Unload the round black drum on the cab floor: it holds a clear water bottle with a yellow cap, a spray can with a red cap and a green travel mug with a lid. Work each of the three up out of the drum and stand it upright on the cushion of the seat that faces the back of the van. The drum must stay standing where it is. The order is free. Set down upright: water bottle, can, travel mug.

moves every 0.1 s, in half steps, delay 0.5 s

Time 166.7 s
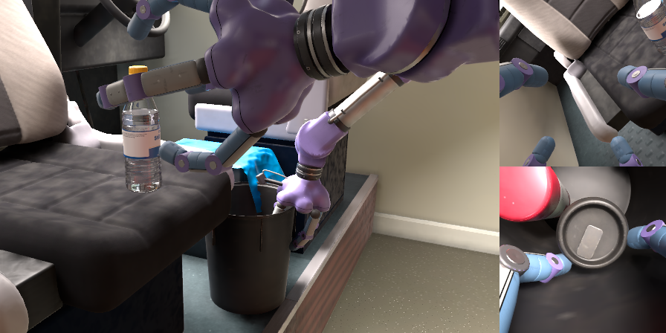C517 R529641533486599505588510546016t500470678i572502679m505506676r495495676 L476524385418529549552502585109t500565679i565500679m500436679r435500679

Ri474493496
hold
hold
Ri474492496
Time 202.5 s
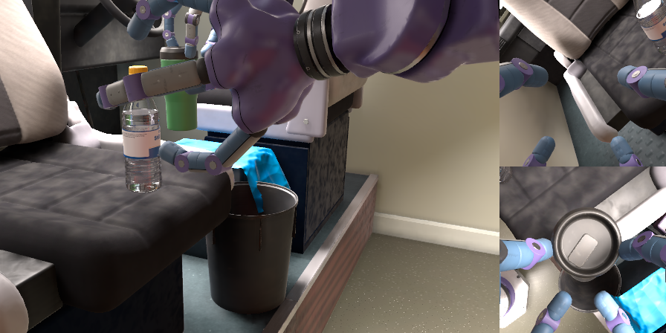C517 R474524512476597493522512597069t500444679i560506678m500533673r468500673 L476525385418529549552502586109t500565679i565500679m500436679r435500679

R464518463498494504500
R469516467498494504500
R476510475498496504500
R484508482498498504500
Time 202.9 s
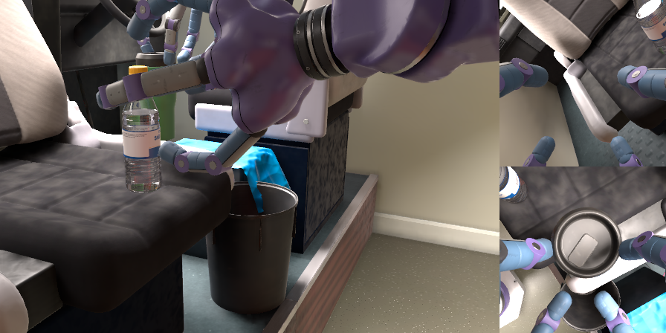C517 R465527501476596490512514598069t500444679i560506678m500533673r468500673 L476525385418529549552502586109t500565679i565500679m500436679r435500679

R492504491
hold
hold
hold
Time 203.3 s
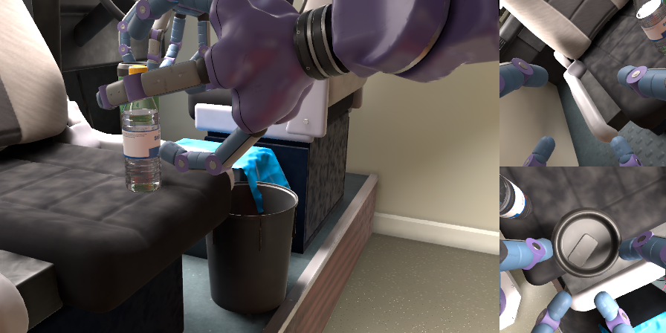C517 R458531493475596488507514599069t500444679i560506678m500533673r468500673 L476525385418529549552502586109t500565679i565500679m500436679r435500679

hold
hold
hold
R496500498
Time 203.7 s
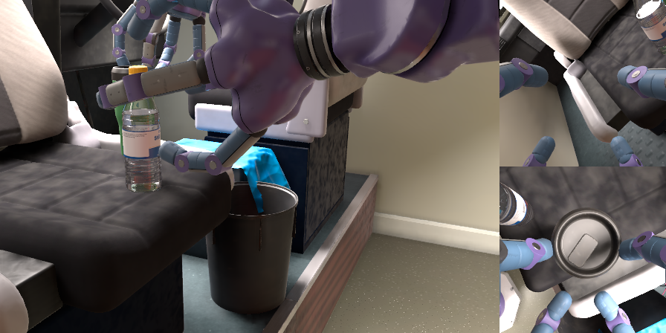C517 R456532492475596488507515599069t500444679i560506678m500533673r468500673 L476524385418529549552502585109t500565679i565500679m500436679r435500679

R492502495
R491504494
R494504494
R494504494
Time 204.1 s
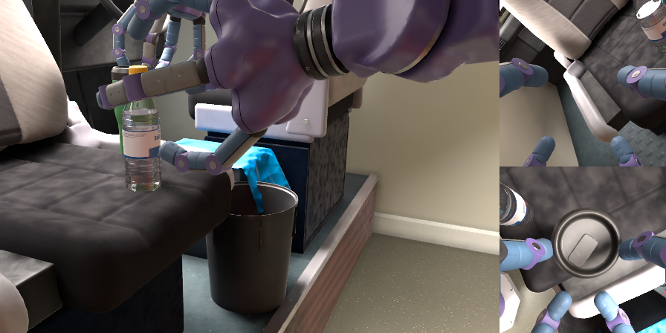C517 R456532492474596487507515599069t500444679i560506678m500533673r468500673 L476524385418529549552502585109t500565679i565500679m500436679r435500679

R494502494
R494504494
R495506496
R496504498
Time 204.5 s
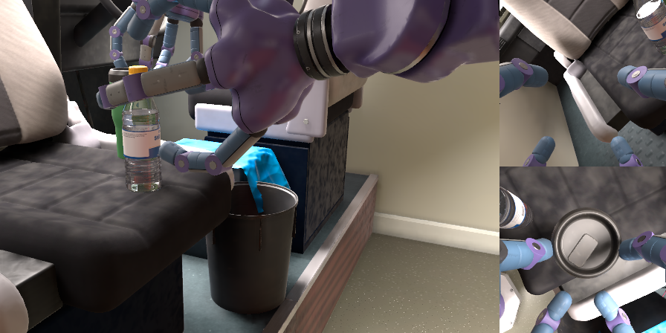C517 R455533491475596487507515599069t500444679i560506678m500533673r468500673 L476524385418529549552502585109t500565679i565500679m500436679r435500679

R498504501
R500504500
R500506500
R499504498
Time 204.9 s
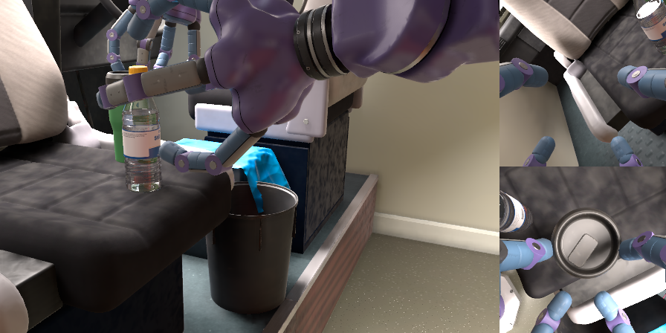C517 R454535490475596488507515599069t500444679i560506678m500533673r468500673 L476524385418529549552502585109t500565679i565500679m500436679r435500679

R500504500
R498504501
R500506500
R498504501
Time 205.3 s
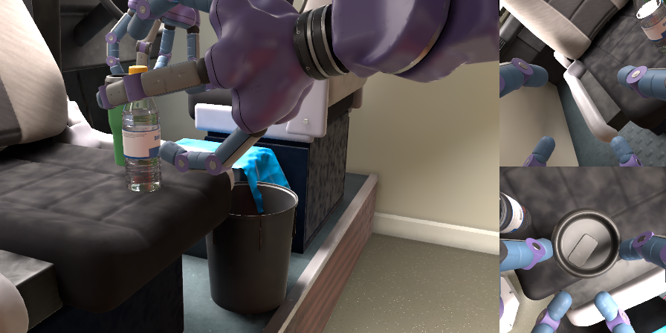C517 R453536490475596488507515599069t500444679i560506678m500533673r468500673 L476524385418529549552502585109t500565679i565500679m500436679r435500679

R500504500
R500498500
hold
R500498500
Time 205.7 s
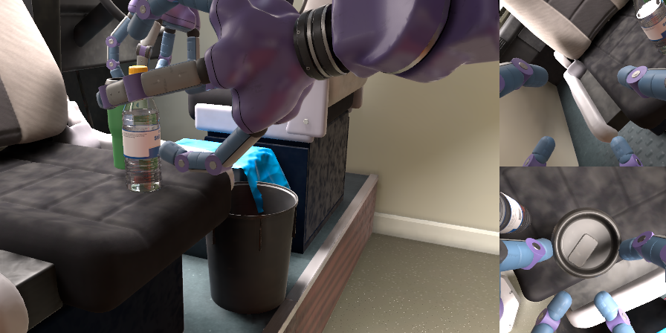C517 R453537490474596487507515599069t500444679i560506678m500533673r468500673 L476524385418529549552502585109t500565679i565500679m500436679r435500679

hold
hold
hold
R500500500500500500500t500512497i482488496
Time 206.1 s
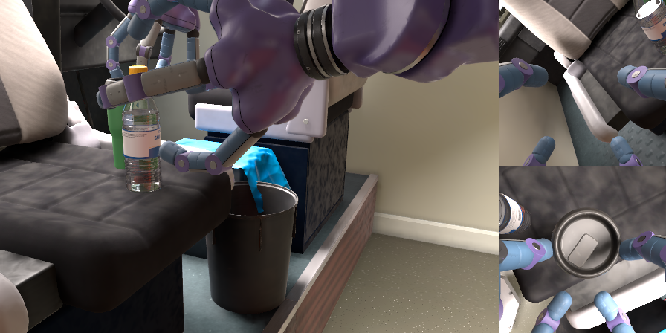C517 R453538490474596487507515599069t500444679i560506678m500533673r468500673 L476524385418529549552502585109t500565679i565500679m500436679r435500679

Rt500505499i493496499
Rt500499500i501500500m500501500r499500500
Rt500497500i503499500m500503500r497500500
Rt500496500i504499500m500505501r495500501
Rt500486500i514496500m500526504r474500504
Rt500478499i520495500m500535505r465500505
Rt500479499i512496500m500530504r469500504
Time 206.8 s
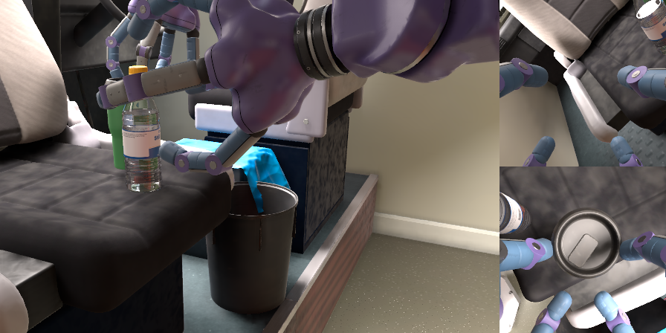C517 R453537489474596488507515599069t500444679i560507679m500533673r468500673 L476524385418529549552502585109t500565679i565500679m500436679r435500679

Rt500494500i501497500m500518502
Rt500505500i495499500r492500500
Rt500507501i496499500m500504500
R501500502r498500500
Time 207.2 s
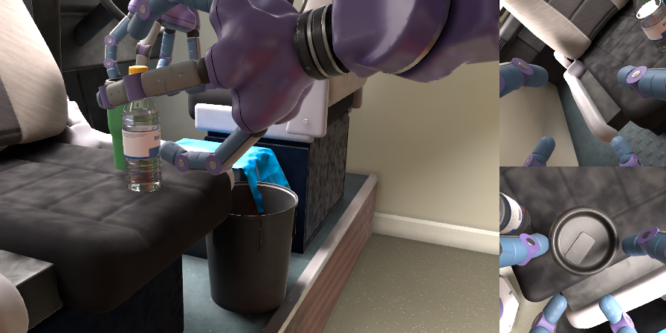C517 R453537489474596487507515599096t500433679i570504679m500548676r452500676 L476524385418529549552502585109t500565679i565500679m500436679r435500679

R502498503
R504498502t500501500r499500500
R504498502
hold
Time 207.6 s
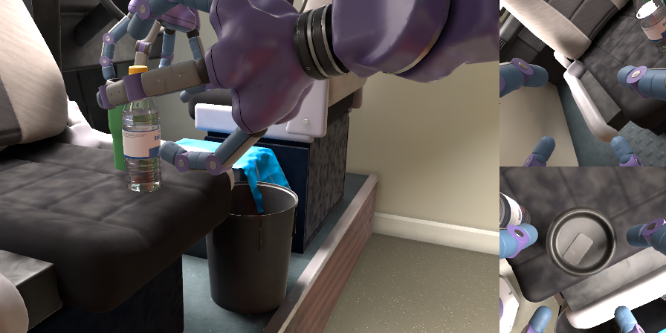C517 R453537490474596487507515599129t500423678i575501679m500572679r428500679 L476524385418529549552502585109t500565679i565500679m500436679r435500679

hold
hold
R507490507
R517480515
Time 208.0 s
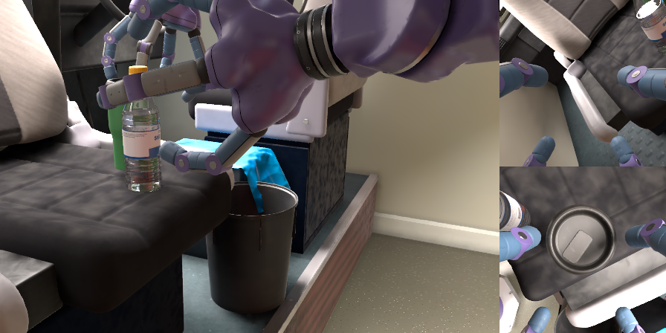C517 R454537490474596487507515599128t500426679i575500679m500573679r427500679 L476524385418529549552502585109t500565679i565500679m500436679r435500679

R523474521
R527474523
R544486531498504497500
R565500541496512498500t500494500i505500500m500506500r494500500
R580516550495518496500t500482500i517500500m500518500r482500500
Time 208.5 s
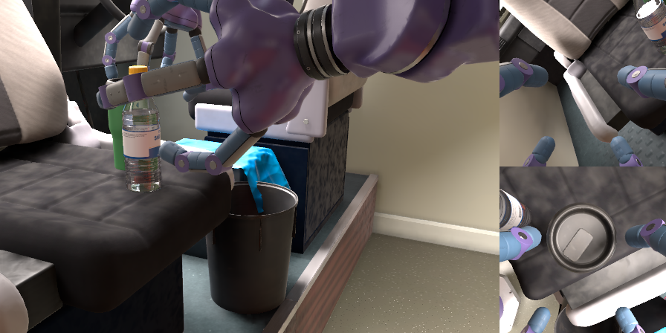C517 R455536491474596487507515599128t500426679i575500679m500574679r427500679 L476525385418529549552502585109t500565679i565500679m500436679r435500679

R590526554494520494500t500472500i528500500m500529500r471500500
R594530556494520494500t500473500i525500501m500525501r476500501
R595534555494522494500i519500499m500519499r481500499
R594544549494522494500
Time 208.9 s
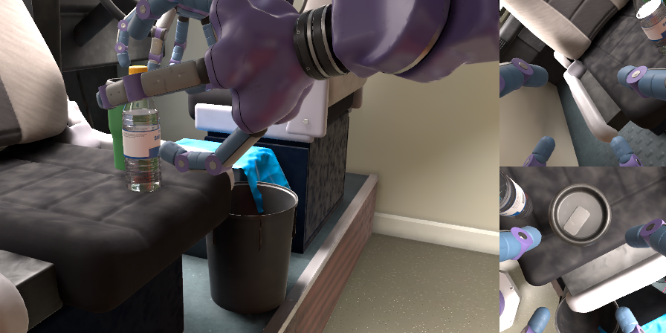C517 R461531496474596487508515599128t500426679i574500679m500574679r427500679 L476524385418529549552502585109t500565679i565500679m500436679r435500679

R590558539494520494500t500497499
R582574528495518496500r499500500
R574584514495516496500t500499500
R567592504495514496500
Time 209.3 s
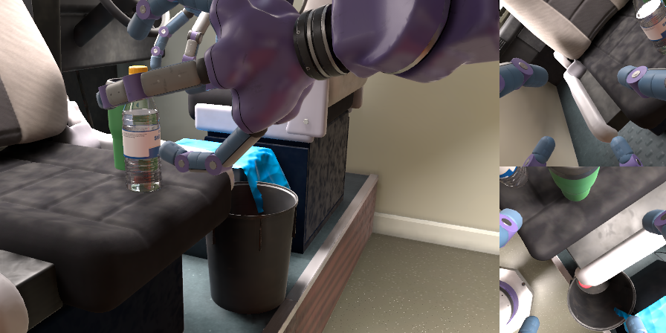C517 R479536507474596487521519596184t500398679i601500680m500601680r399500679 L476524385418529549552502585109t500565679i565500679m500436679r435500679

R564596499496512498500
R563598498496512498500
R560596497496512498500
R561596499496512498500
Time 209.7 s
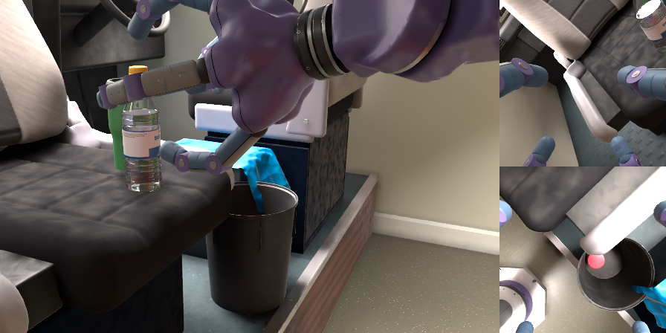C517 R498547515474596487536522591195t500390679i610500679m500610679r390500679 L476524385418529549552502585109t500565679i565500679m500436679r435500679

R561596499497514499500
R560596497497514499500
R554596496497512499500
R537594495499508498500
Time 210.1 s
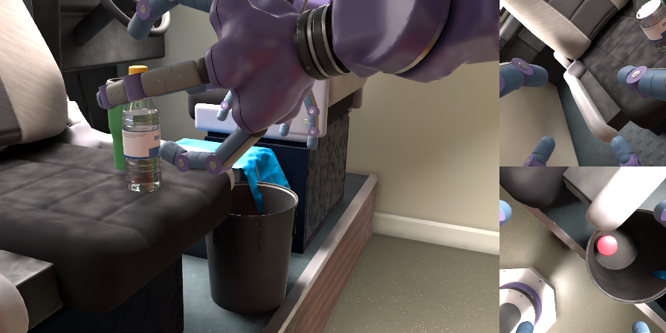C517 R511567515475596486545524586195t500390679i610500679m500610679r390500679 L476524385418529549552502585109t500565679i565500679m500436679r435500679

R517592494499506498500
R493582490
R481574489500502500500
R471568485
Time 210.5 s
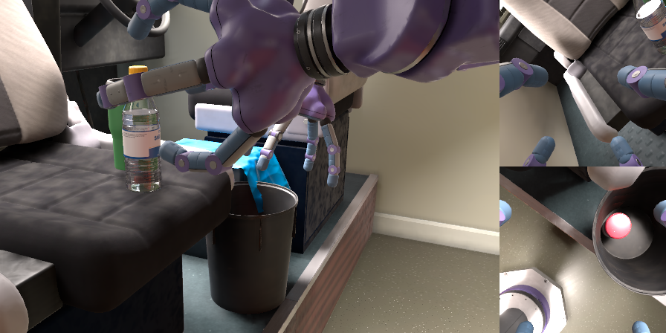C517 R524587515475596486553526581195t500390679i610500679m500610679r390500679 L476524385418529549552502585109t500565679i565500679m500436679r435500679

R470566486
R469564489
R472560490
R477550491
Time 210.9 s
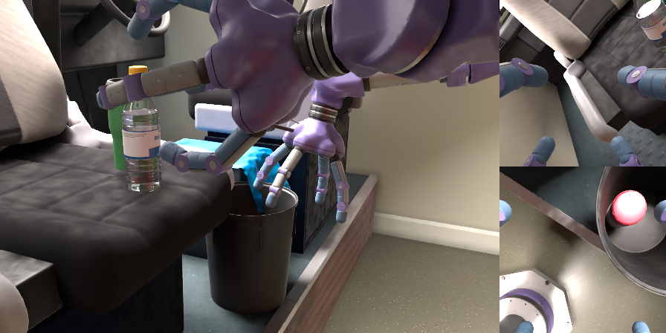C517 R528606513475596486557527578195t500390679i610500679m500610679r390500679 L476524385418529549552502585109t500565679i565500679m500436679r435500679

R481542493
R485534495
R488530496
R491528497
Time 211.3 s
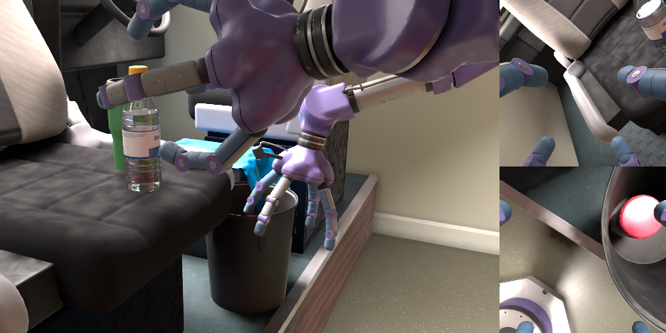C517 R522620511475596486558526577195t500390679i610500679m500610679r390500679 L476524385418529549552502586109t500565679i565500679m500436679r435500679

R492524498
R494514499
hold
hold
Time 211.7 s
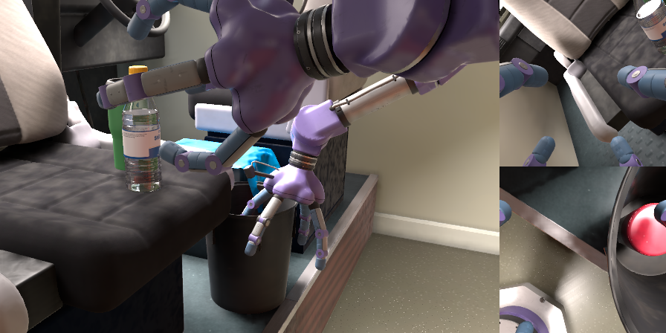C517 R518630509475596486558526577195t500390679i610500679m500610679r390500679 L476525385418529549552502586109t500565679i565500679m500436679r435500679

hold
R502502499
R506504498
R508506497
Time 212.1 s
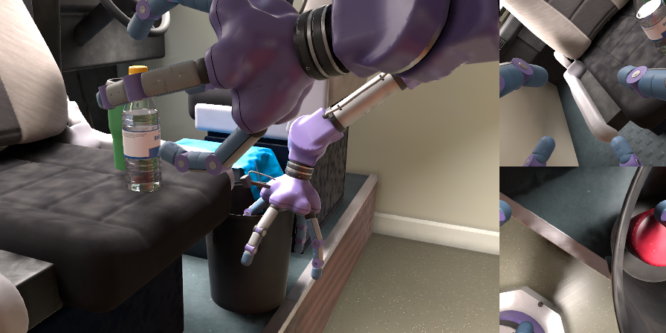C517 R516635509475596486557526577195t500390679i610500679m500610679r390500679 L476524385418529549552502586109t500565679i565500679m500436679r435500679

R509508499
R507508500
R509508499
R511508498
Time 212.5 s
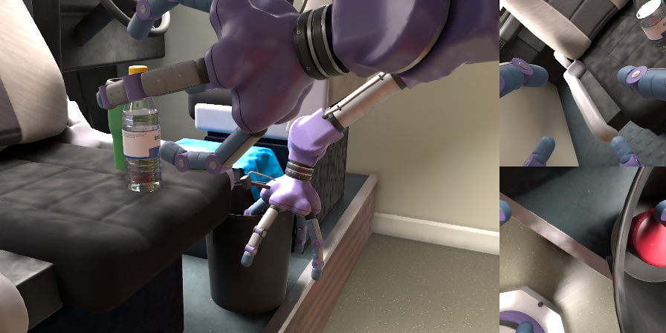C517 R517635509475596486557526577195t500390679i610500679m500610679r390500679 L476524385418529549552502585109t500565679i565500679m500436679r435500679

R511508498i497502501
R498498501i495502502
Ri494503503
Ri494503503
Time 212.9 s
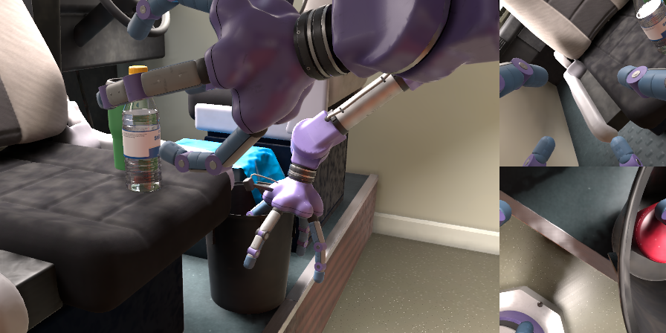C517 R518637508475596486557527578195t500390679i611499678m500610679r390500679 L476524385418529549552502585109t500565679i565500679m500436679r435500679

Ri495503502
hold
hold
R507504500498500497500i495503502
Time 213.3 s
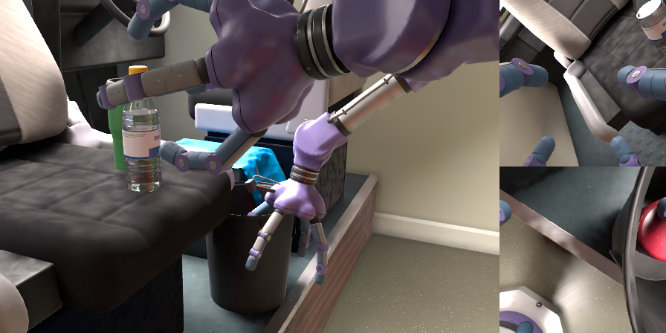C517 R518637509474596487557527578195t500390679i612499678m500610679r390500679 L476524385418529549552502585109t500565679i565500679m500436679r435500679

R513506501497500495500
R517506504
R518506505497502492500
R520504506i493504503
R519502507i491505503
R522502508495500492500
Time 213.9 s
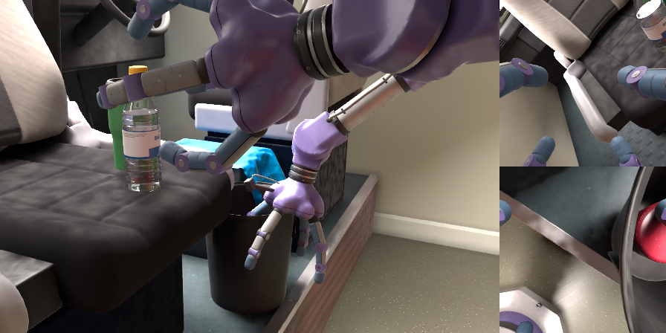C517 R518637509474596486557527578195t500390679i611499678m500610679r390500679 L476524385418529549552502585109t500565679i565500679m500436679r435500679

R517502508i490505503
R517502508
R519502507496502491500i490505504
hold
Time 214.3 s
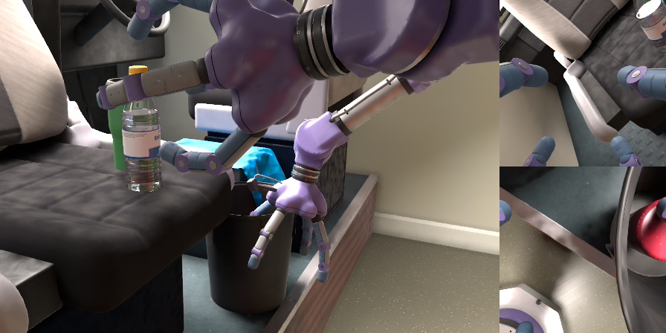C517 R521637510475596487557526578195t500390679i613498678m500610679r390500679 L476524385418529549552502585109t500565679i565500679m500436679r435500679

Ri490505504
hold
Ri490505503
hold
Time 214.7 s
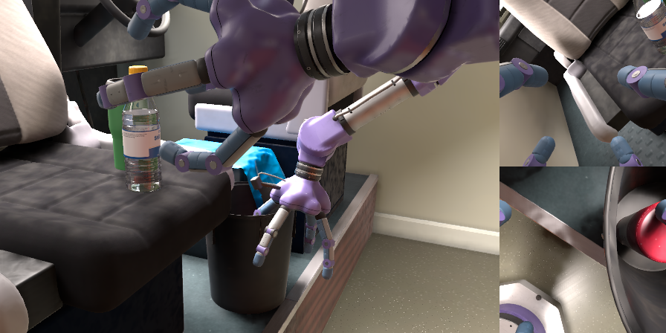C517 R523636511476596486557526578195t500390679i611500678m500610679r390500679 L476524385418529549552502585109t500565679i565500679m500436679r435500679

R511506502i489505503
R519504507495500492500
R525502513493500490500
R525502513495502489500
R525502513495502489500
R525502513495502489500
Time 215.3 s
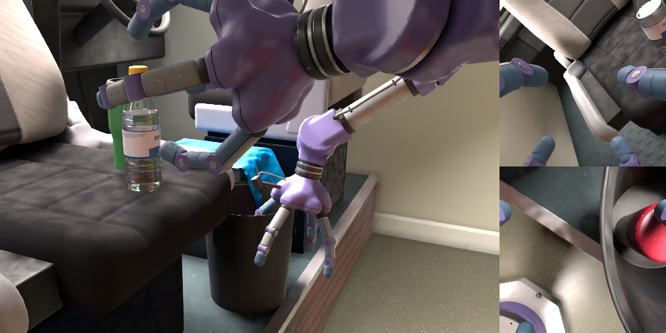C517 R523636512477596486558525578195t500390679i610500679m500610679r390500679 L476524385418529549552502585109t500565679i565500679m500436679r435500679

R526502514493500490500i492504503
R525502513493500490500
R523502514495502489500
R519502511495502489500i493504503
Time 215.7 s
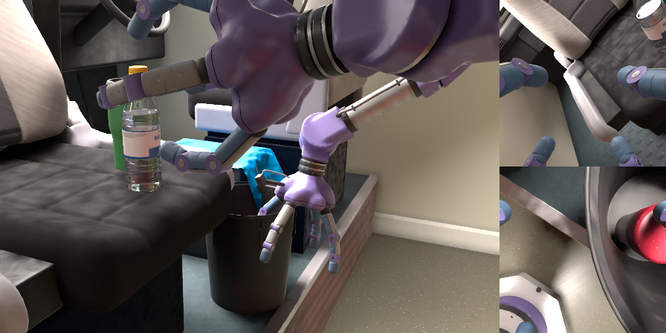C517 R527635514480597486558524578195t500390679i609500679m500610679r390500679 L476524385418529549552502585109t500565679i565500679m500436679r435500679

R517504508
R516504506495500492500
R516504506
R514504507496502491500
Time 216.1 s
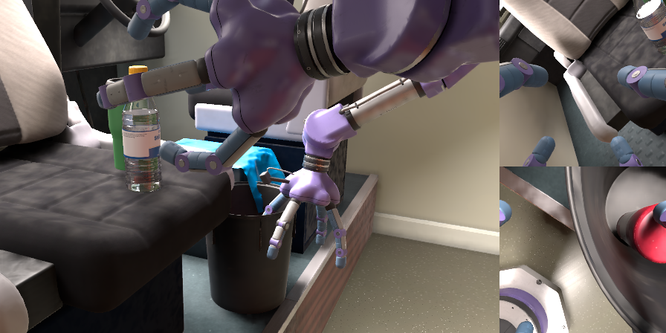C517 R531634517483597484559523578195t500390679i609500679m500610679r390500679 L476524385418529549552502585109t500565679i565500679m500436679r435500679

Ri492503502
R508506502
hold
hold
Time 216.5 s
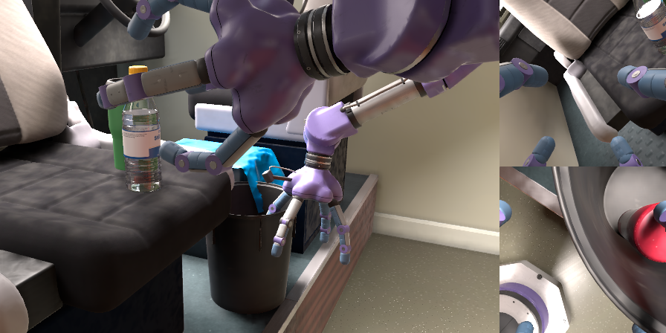C517 R533633519485597483559522577195t500390679i609501679m500610679r390500679 L476524385418529549552502585109t500565679i565500679m500436679r435500679

hold
R503502501
R501500502495500496500
R498494501496500498500i491503503
R497488502t500506500i490501501m500494500r506500500
R498470501t500512500i489499500m500488500r512500500
R499450503499502498500t500511500i492498499m500489500r512500500
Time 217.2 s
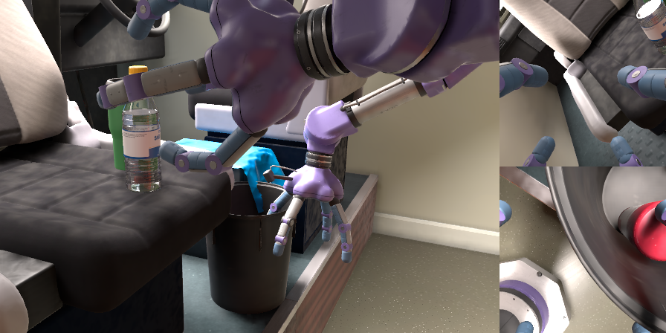C517 R534633519486598484560521577195t500390679i611500678m500610679r390500679 L476524385418529549552502585109t500565679i565500679m500436679r435500679

R505430504500502500500t500508500i492498499m500489500r511500500
R509416506499500503500t500506500i491499499m500489500r511500500
R510410508499500503500t500505500i491500500m500489500r511500500
R508414509501504502500t500506500i490500500m500489500r511500500
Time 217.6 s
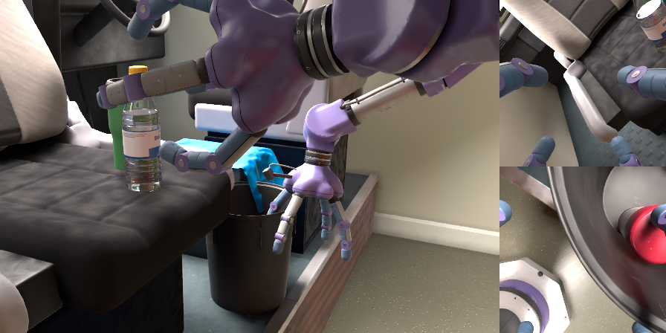C517 R534632519486598483560522577195t500392679i603502681m500608679r392500679 L476524385418529549552502585109t500565679i565500679m500436679r435500679

R498440518506514501500t500507500i489500500m500489500r512500500
R489470526508522502500t500508500i490500500m500489500r512500500
R484492530510528501500t500509500i489500500m500489500r512500500
R482498531510528501500t500509500i489500500m500489500r512500500
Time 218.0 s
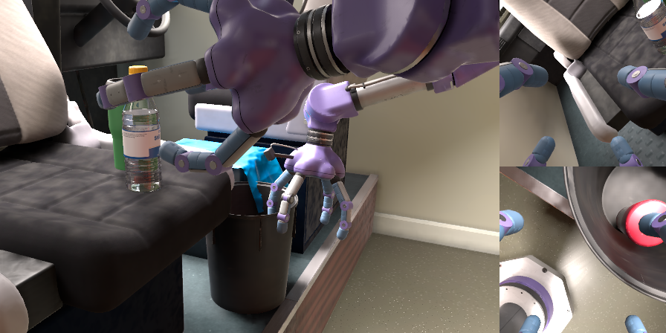C517 R534618520486597483560522577167t500405680i590500679m500592679r408500679 L476524385418529549552502585109t500565679i565500679m500436679r435500679

R482502531510528501500t500509500i496500500m500495500r505500500
R482506531511528502500t500509500i495500500m500495500r504500500
R481514526511526502500t500509500m500496500r502500500
R485528524510522501500t500500499i498500500m500498500
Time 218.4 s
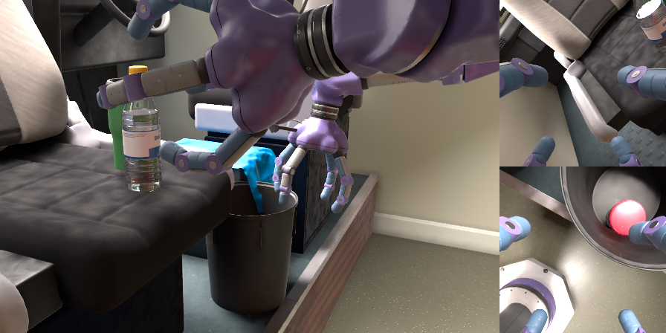C517 R534605524483598488566521572145t500414679i578500679m500578679r423500679 L476524385418529549552502585109t500565679i565500679m500436679r435500679

R489544516507514500500t500506499i487500498m500488498r512500498
R495558508i498500500m500499500r501500500
R498564501t500508500i491500499m500491499r508500499
R498564501t500501500i505500500m500504500r495500500
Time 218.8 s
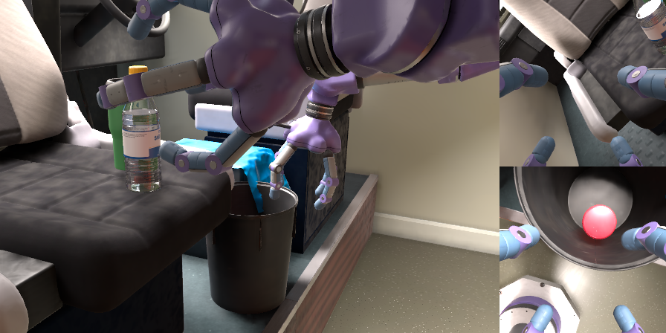C517 R531606531481598498580517558124t500426679i569500679m500569679r432500679 L476524385418529549552502585109t500565679i565500679m500436679r435500679

R498562501m500504500r496500500
R498560501
R498552501
R498538501
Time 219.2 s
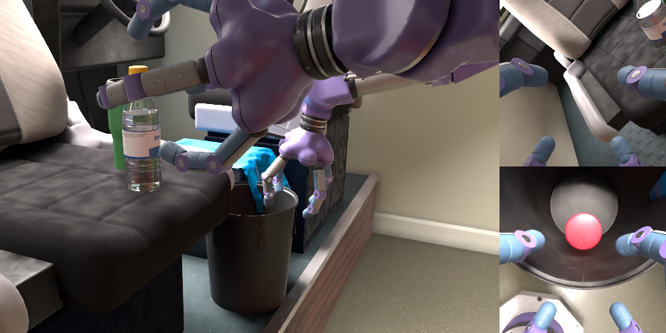C517 R528614535481598505586514549109t500433679i561500678m500561678r439500678 L476524385418529549552502586109t500565679i565500679m500436679r435500679

R500520500
R500506500
hold
hold
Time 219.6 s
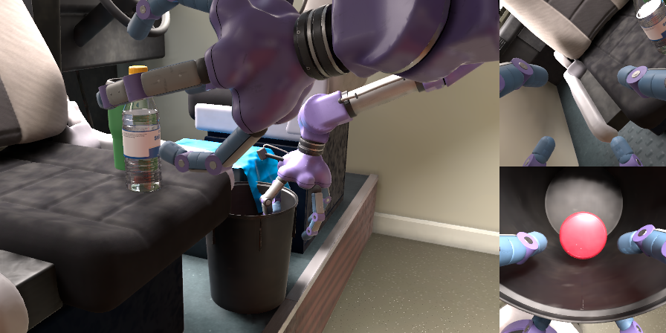C517 R528628535481598505586514550111t500434679i565500678m500565678r436500678 L476524385418529549552502586109t500565679i565500679m500436679r435500679

hold
R497508499
R497518499501502502500
R497520499
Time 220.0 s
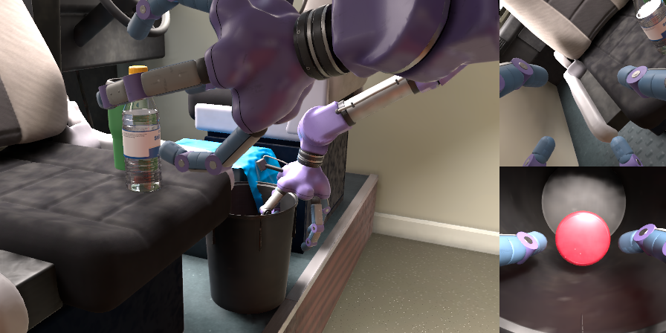C517 R527633535481598505586514550112t500434679i565500678m500565679r435500678 L476524385418529549552502585109t500565679i565500679m500436679r435500679

R499520498
R497520499
R500520500
R500518500
R500514500
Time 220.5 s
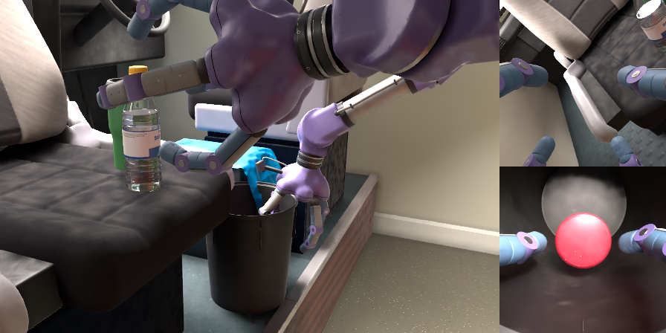C517 R527635535480598506586515549112t500434679i565500678m500566679r435500678 L476525385418529549552502585109t500565679i565500679m500436679r435500679

R500508500
hold
hold
R500500500
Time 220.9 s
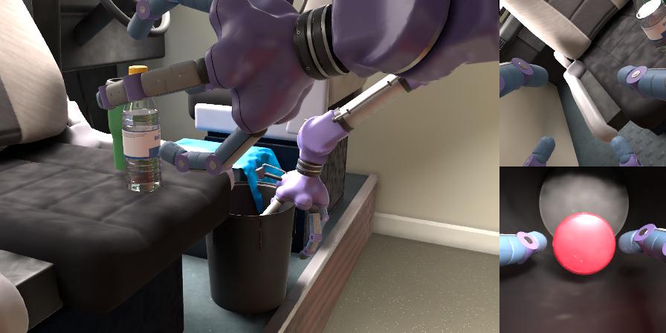C517 R527639535480598506586515549112t500434679i565500678m500566679r435500678 L476524385418529549552502586109t500565679i565500679m500436679r435500679

Rt500512500i488500500m500488500r511500500
hold
Rt500512500i488500500m500488500r512500500
Rt500499500i503499500m500488500r511500500
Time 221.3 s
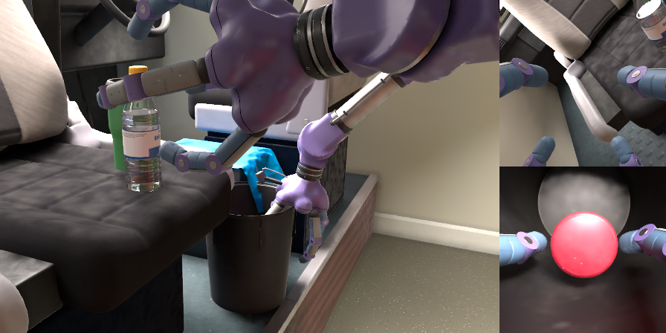C517 R527641535480598506586515549112t500434679i565500678m500566679r435500678 L476524385418529549552502585109t500565679i565500679m500436679r435500679

Rm500488500r511500500
Rm500488500r511500500
Rt500501500i498499500m500498500r503500500
Rt500507499i490500499m500497498r503500498
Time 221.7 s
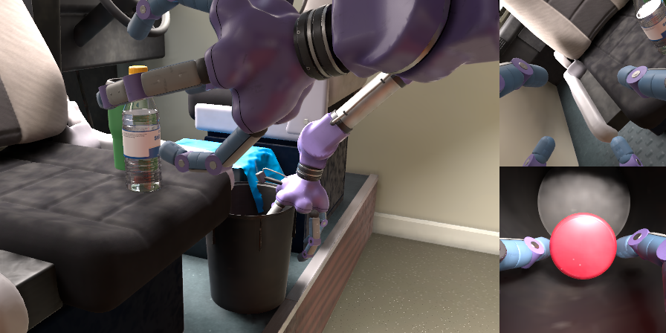C517 R527641535480598506586515549093t500443679i558501679m500556679r444500679 L476524385418529549552502585109t500565679i565500679m500436679r435500679

Rt500512498i484500497m500491496r508500496
Rt500513497i481499496m500487495r513500495
Ri484496496r510500497
Rt500512497i483492496m500493498r507500498
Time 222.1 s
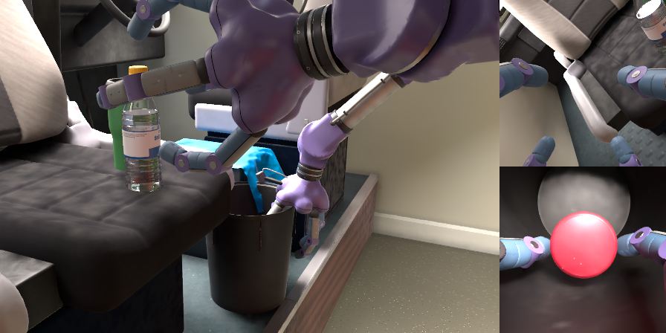C517 R527641535480598506586515549081t500442679i561500679m500542679r457500679 L476524385418529549552502585109t500565679i565500679m500436679r435500679

Ri485490496
Ri485489497r502500500
R500500500
R498496501
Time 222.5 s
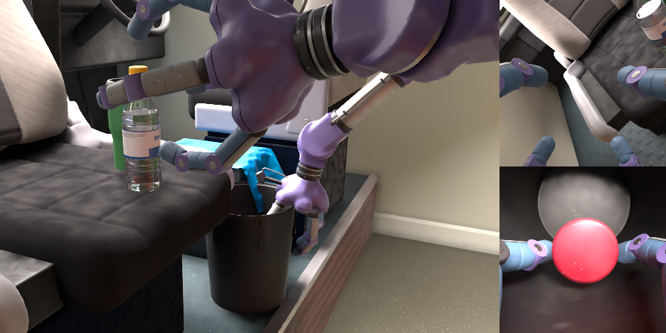C517 R527641535480598506586515549066t500447678i554506678m500533675r466500674 L476524385418529549552502585109t500565679i565500679m500436679r435500679

R498494501i485488496
R497490502
R496490500498500501500
R496488500
R500490500i485487496
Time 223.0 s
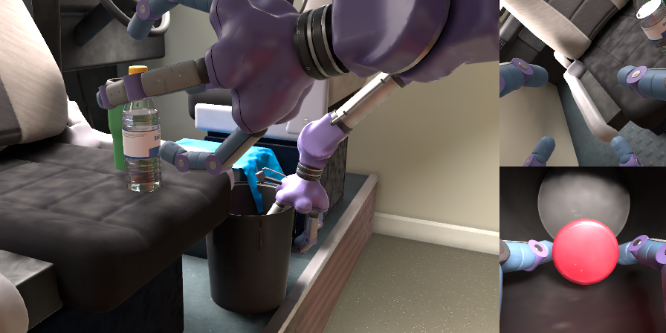C517 R527641535480598506586515549061t500448678i554506678m500528673r471500674 L476524385418529549552502585109t500565679i565500679m500436679r435500679

hold
Ri485485496m500502501
Ri485486496m499500500
hold
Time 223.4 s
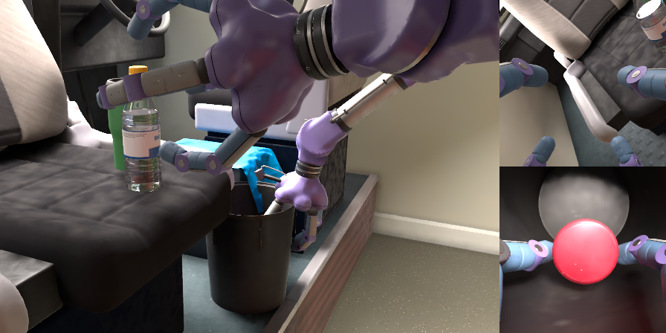C517 R526639535480598506586515549061t500448678i553506678m500528673r471500674 L476524385418529549552502585109t500565679i565500679m500436679r435500679

R500498500
R500488500501500502500
R503476501502500503500
R504466500i485486496m501502501
